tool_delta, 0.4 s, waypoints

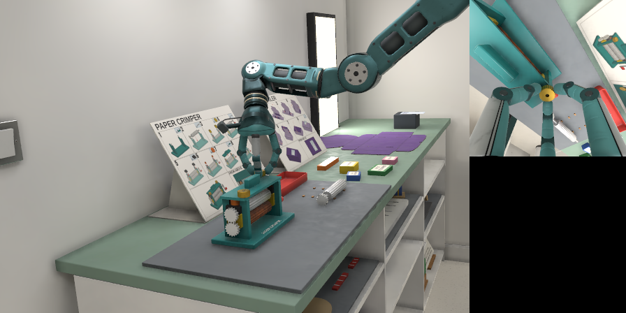R 42 279 1224, 0 100 0, 13 0 99, 26, tips 0 -21 151, 18 10 151, -18 11 152. Base. Camera 1277, -1 19 98, 100 7 0

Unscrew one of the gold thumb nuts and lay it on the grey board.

R499500500500499603499t500500500i500499500m501499499 B500500500
